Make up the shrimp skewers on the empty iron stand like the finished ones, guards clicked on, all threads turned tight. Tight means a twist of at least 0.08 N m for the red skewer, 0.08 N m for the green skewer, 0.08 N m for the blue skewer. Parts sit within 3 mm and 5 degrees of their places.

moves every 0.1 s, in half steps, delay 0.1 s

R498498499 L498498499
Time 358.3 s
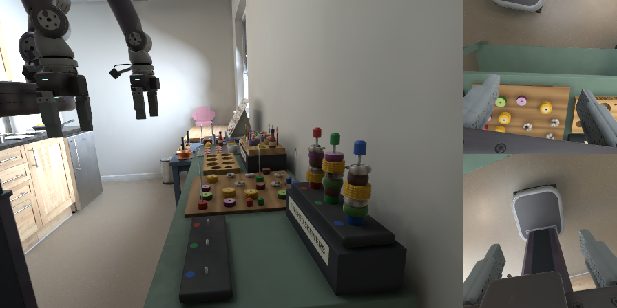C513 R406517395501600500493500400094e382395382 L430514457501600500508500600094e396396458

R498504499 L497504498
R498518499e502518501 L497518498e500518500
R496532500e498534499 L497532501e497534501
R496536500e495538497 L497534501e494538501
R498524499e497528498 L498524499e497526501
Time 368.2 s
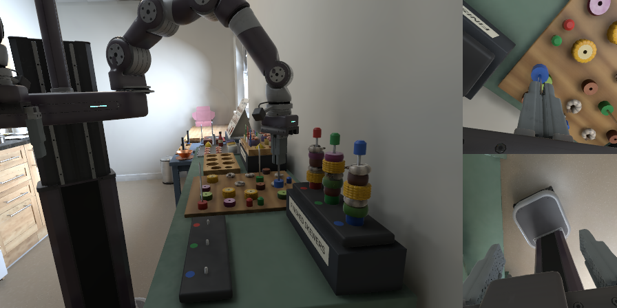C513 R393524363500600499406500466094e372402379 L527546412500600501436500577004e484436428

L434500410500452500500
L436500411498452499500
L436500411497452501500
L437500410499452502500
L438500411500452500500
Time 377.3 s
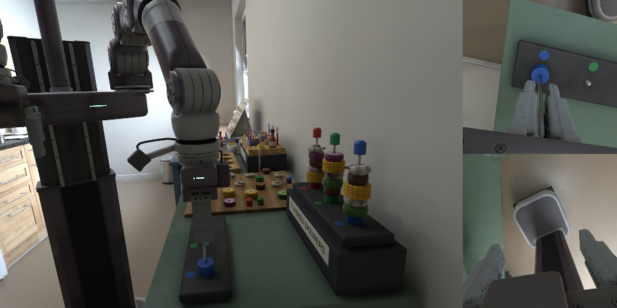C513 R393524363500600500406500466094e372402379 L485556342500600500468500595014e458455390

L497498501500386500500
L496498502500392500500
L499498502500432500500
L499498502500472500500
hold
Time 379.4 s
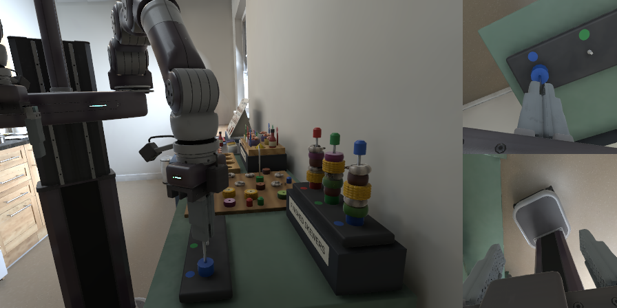C513 R393524363500600500406500466094e372402379 L484556343500600500559500581004e458455390

L499498502500616500500
L499498502500616500500
L499498502500616500500
L499498502499614502500
L499498502499614502500
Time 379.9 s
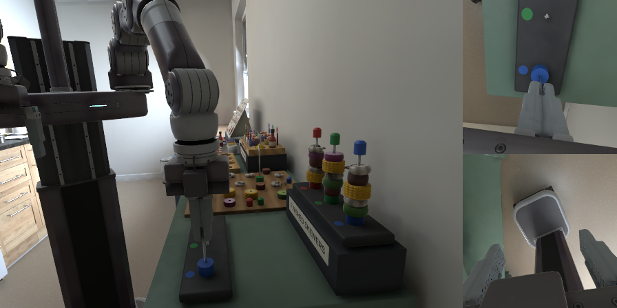C513 R393524363500600500406500466094e372402379 L484556343500600500599500489004e458455390

L499498502499616502500
L499498502499616502500
L499498502501616503500
L499498502501614503500
L499498502501614503500
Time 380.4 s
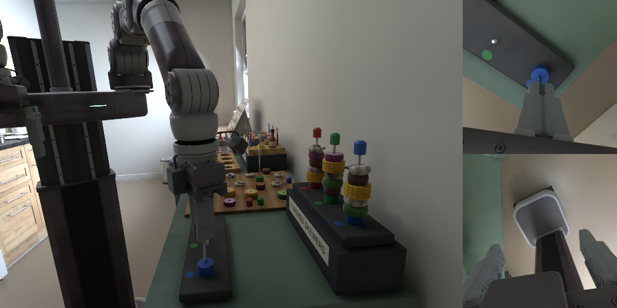C513 R393524363500600500406500466094e372402379 L484556343500600500541500409004e458455390

L499498502501616503500
L499498502501616503500
L499498502501616503500
L499498502501608503510
L499498502502568501500
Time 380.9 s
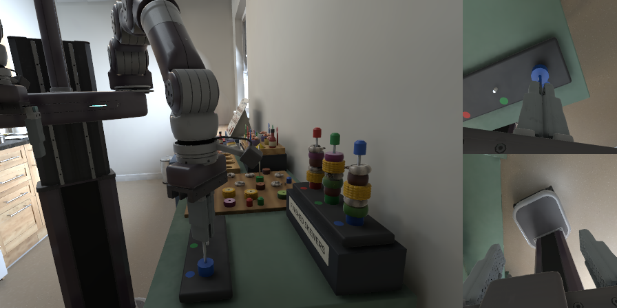C513 R393524363500600500406500466094e372402379 L484556343500600500442500418004e458455390

L499498502502526501500
hold
L498498503500492500500
L499498502500454500500
L499498502500412500500
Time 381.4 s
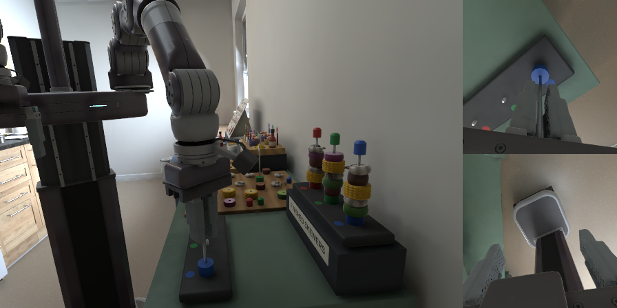C513 R393524363500600500406500466094e372402379 L485556342500600500436500423014e458456390

L499498502500390500500
L499498502501386498500
L499496502501384498500
L499496502501386498500
L499498502501386498500
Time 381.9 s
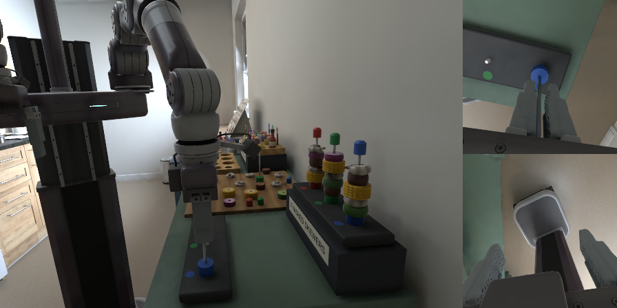C513 R393524363500600500406500466094e372402379 L485556342500600500532500405014e458456390

L499498502500384500500
L497498501500386500500
L499498502501386498500
L499498502501384498500
L499498502500384500500
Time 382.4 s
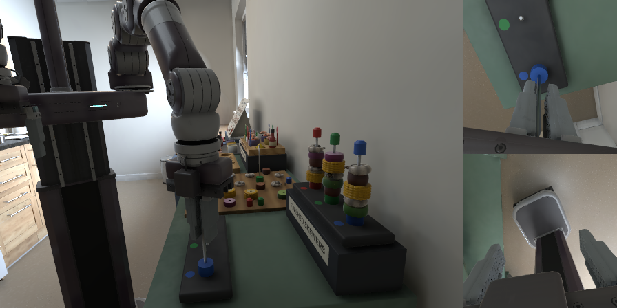C513 R393524363500600500406500466094e372402379 L485556342500600500595500470014e458456390

L499498502500384500500
L499498502501384498500
L497498501501386498500
L497498501500386500500
L498498503500386500500
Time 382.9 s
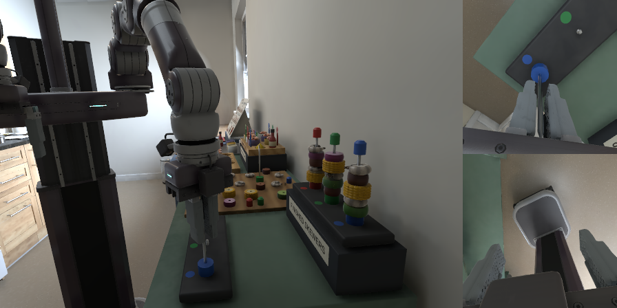C513 R393524363500600500406500466094e372402379 L485556342500600500574500567014e458456390

L498498503500386500500
L499498502501384498500
L499498502501384498500
L499498502501386498500
L499498502498386499500
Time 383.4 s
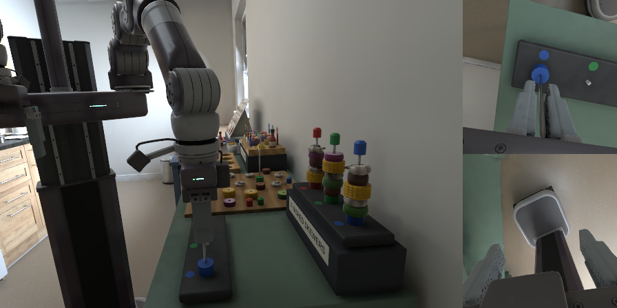C513 R393524363500600500406500466094e372402379 L485556342500600501470499595014e458456390

L499498502498384499500
L499496502500392500500
L499496502500430500500
L499498502
hold
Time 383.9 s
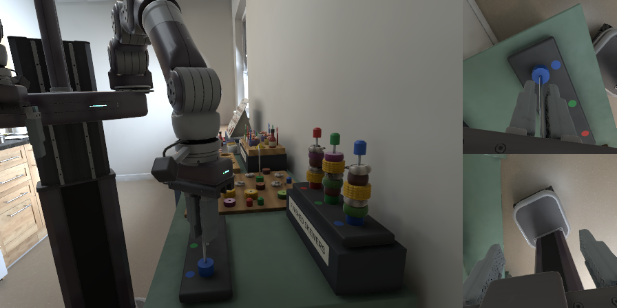C513 R393524363500600500406500466094e372402379 L485555342499600500414500551014e458456390

L497498501500500500485
hold
hold
L502498501500502500500
hold
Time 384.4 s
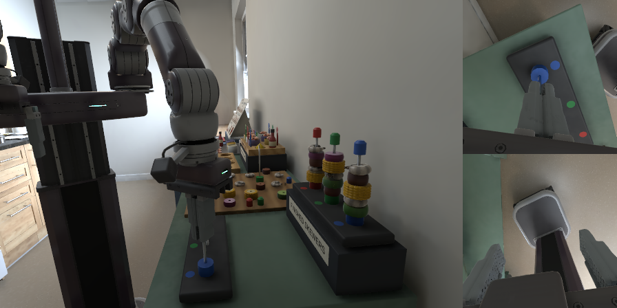C513 R393524363500600500406500466094e372402379 L484556342500600500414500551004e458456390

hold
hold
L502498501502546501500
L502498501502592501500
L502498501501614503500
L502498501501618503500
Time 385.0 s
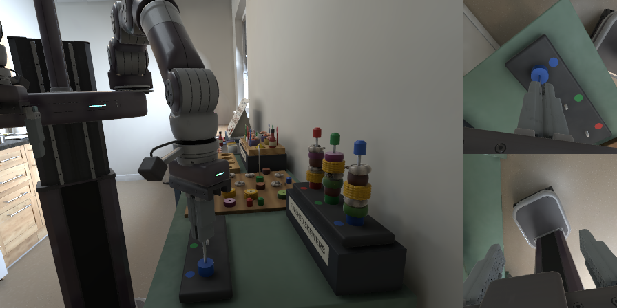C513 R393524363501600500406500466094e372402379 L484556342500600500434500575004e458456390

L502498501501616503500
L503498499501616503500
L503498499501616503500
L503498499501618503500
L503498499501618503500
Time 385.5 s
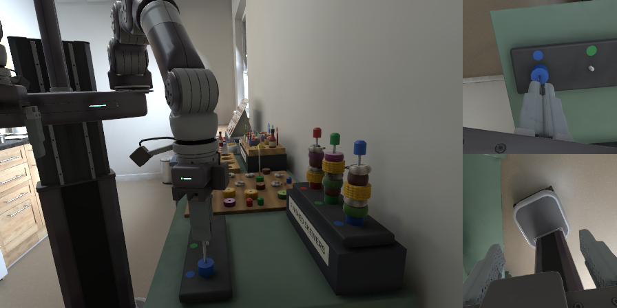C513 R393524363501600500406500466094e372403379 L484556343500600500541500591004e458456390

L501498498502616501500
L501498498502616501500
L501498498499616502500
L501498498499616502500
Re499500502 L501498498499616502500e503498495
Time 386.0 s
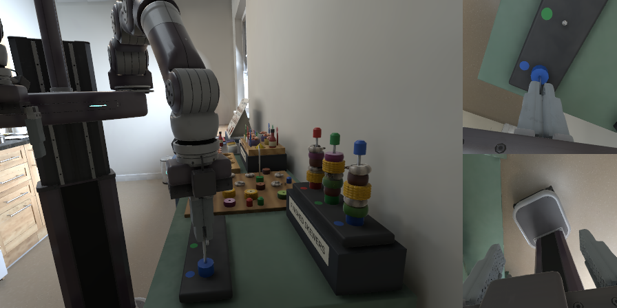C513 R393524363500600500406500466094e372403379 L484556343500600500598500521004e458456390

L501498498499618502500
L501498498499618502500
L501498498499618502500
L501498498501618503500
L501498498500618504500
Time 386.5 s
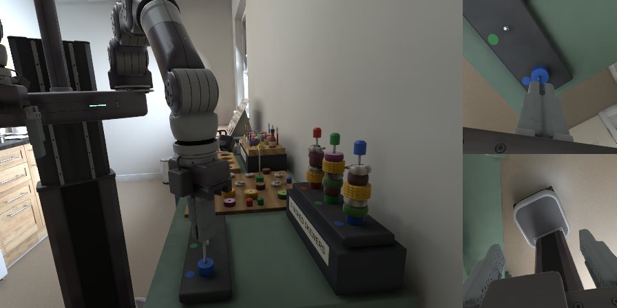C513 R393524363500600499406500466094e372403379 L485556343501600500559500419004e458455389

L500498500500616504500
L500498500501616503500
L500498500501618503500
L500498500501618503500
L500498500501610503510
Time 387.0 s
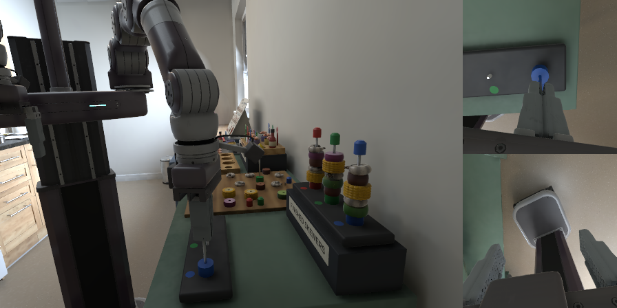C513 R393524363500600500406500466094e372403379 L484556342500600500460500408004e458455390

L500498500502570501500
L499498502502520501500
L498498503500460500500
L498498503500412500500
L499498502501388498500
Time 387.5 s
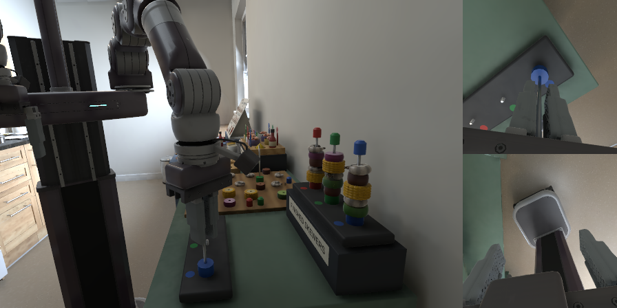C513 R393525362500600500406500466094e372402379 L485556342500600500435500424014e458456390

L499496502501384498500
L497498501501386498500
L499498502501384498500
L499498502501384498500
L499496502501384498500
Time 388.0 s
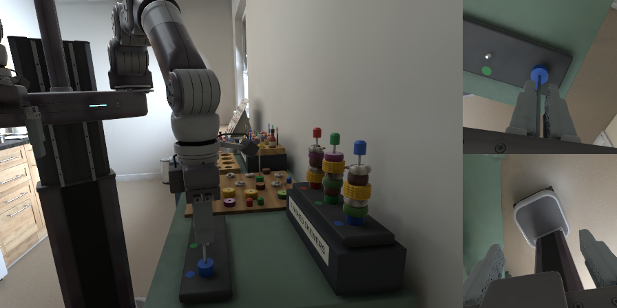C513 R393524363500600500406500466094e372403379 L485556342500600501532501405014e458456390

L499498502501384498500
L499498502501384498500
L499498502500386500500
L499498502498384499500
L499498502501384498500
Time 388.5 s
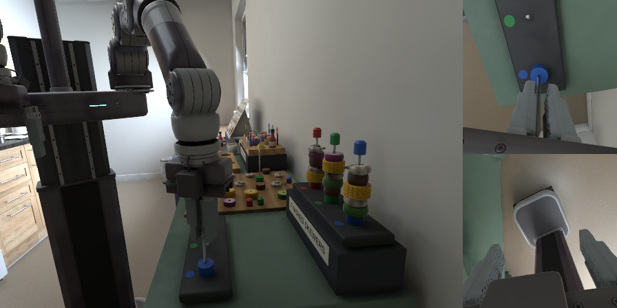C513 R393524363500600500406500466094e372402379 L485556342499600501598501480014e458456390

L499498502501384498500
L497498501501386498500
L497498501501384498500
L499498502501384498500
L499498502500386500500
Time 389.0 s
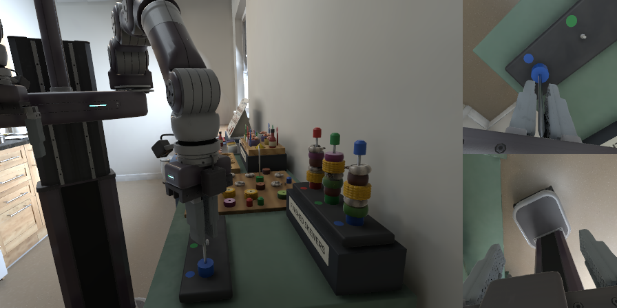C513 R393524363500600500406500466094e372402379 L485556342500600501566500575014e458456390

L498498503500384500500
L498498503501384498500
L499498502501386498500
L499498502499386497500
L499498502499384497500
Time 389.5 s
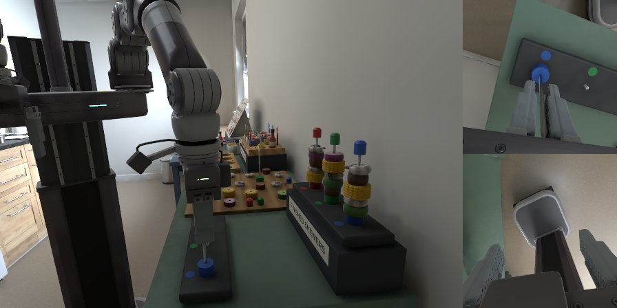C513 R393524363500600500406500466094e372402379 L485556342499600501459499591014e458456390

L499498502501392498500
L499498502500432500500
L499498502500472500500
hold
L499498502500502500485
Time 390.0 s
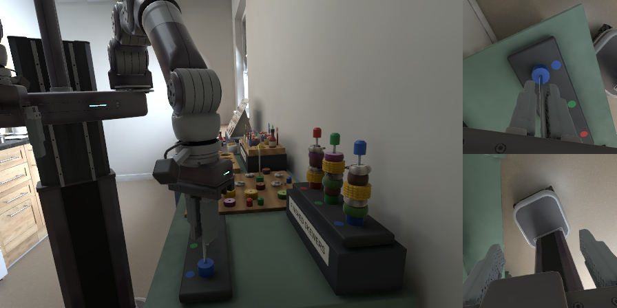C513 R393524363500600500406500466094e372402379 L485556342499600501413499550014e458456390

hold
hold
L501496498
hold
L503496499499500502500
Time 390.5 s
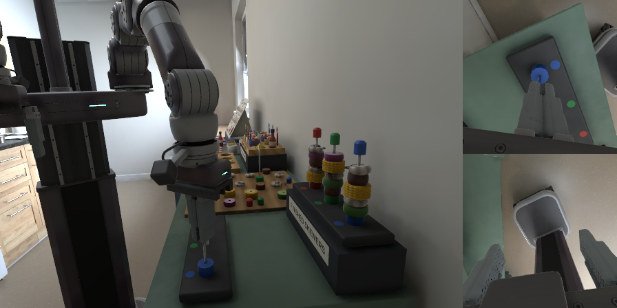C513 R393524363501600500406500466094e372403379 L484556342500600501414500551004e458456390

hold
hold
L501496498498546503500
L501496498498592503500
L501496498498614503500
L503496499498616503500
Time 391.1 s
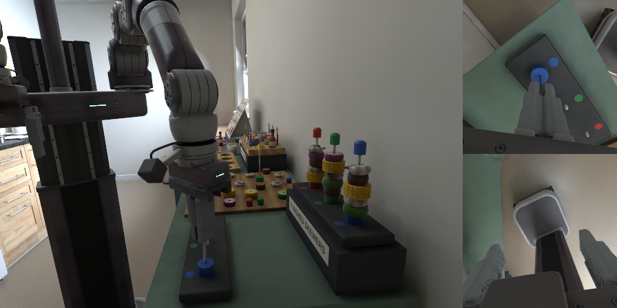C513 R393524363500600500406500466094e372403379 L484556342501600500441500581004e457456390

L503496499500618504500
L503496499501618503500
L503496499499618502500
L503496499499618502500
L504496498499616502500
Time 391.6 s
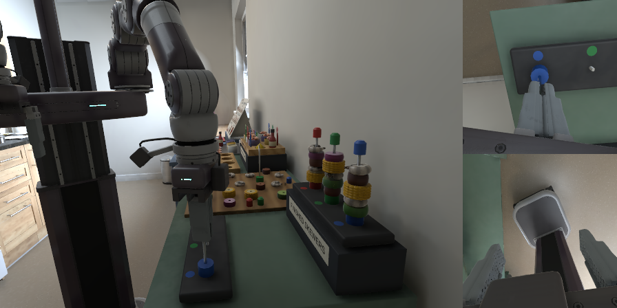C513 R393524363501600500406500466094e372403379 L484556343500600500531500595004e458456390

L504496498499618502500
L502496497499618502500
L502496497499618502500
L502496497499616502500
L502496497499616502500
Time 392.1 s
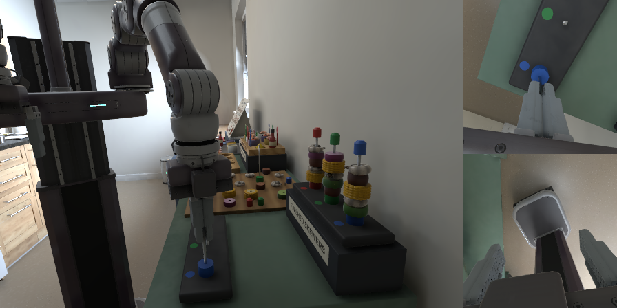C513 R393524363500600499406500466094e372403379 L484556343500600500598500521004e458456390

L502496497499618502500
L502496497499618502500
L502496497498618503500
L501496498498618503500
L501496498498618503500
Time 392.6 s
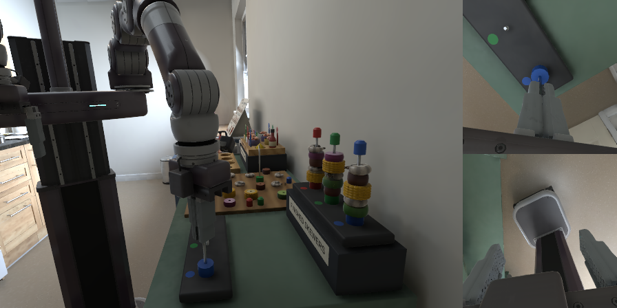C513 R393524363500600500406500466094e372403379 L485556343500600500568500426004e458456390

L499496497499618502500
L501496498499618502500
L501496498499618502500
L501496498499616502500
L501496498499610502510
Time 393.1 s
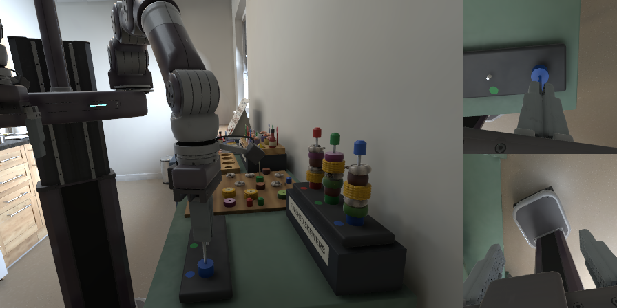C513 R393524363500600500406500466094e372403379 L485556342500600500460500408004e458456390

L501496498501570503500
L499498502501528503500
hold
L498498503500492500500
L499496502501454498500
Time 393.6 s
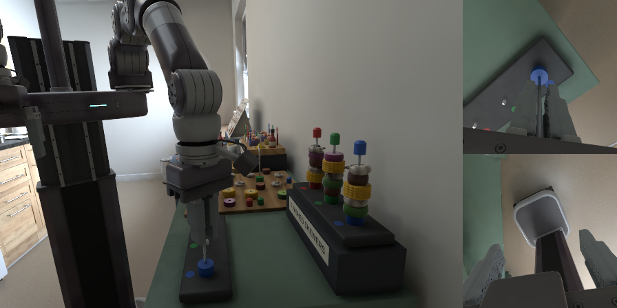C513 R393525362500600500406500466094e372403379 L485556342499600500426499433014e458456390

L499498502501412498500
L499498502500388500500
L499498502500386500500
L499496502501384498500
L499498502503386499500
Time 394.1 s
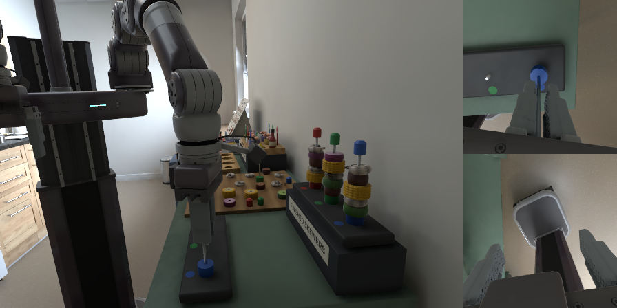C513 R393524363500600500406500466094e372403379 L485556342499600500501500400014e458456390

L497498501502386501500
L497498501500384500500
L499496502501384498500
L499496502503384499500
L499498502502386501500
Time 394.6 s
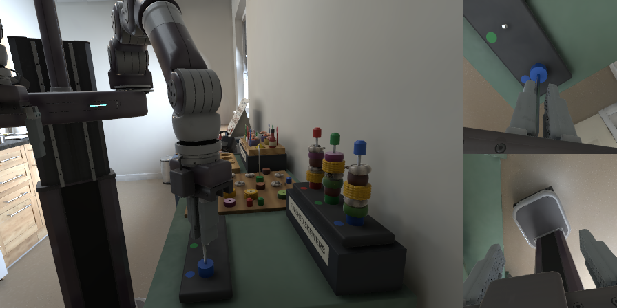C513 R393524363500600500406500466094e372402379 L485556342499600500581500442014e458456390

L499498502500384500500
L499498502501384498500
L499498502501384498500
L499498502500386500500
L499498502500386500500
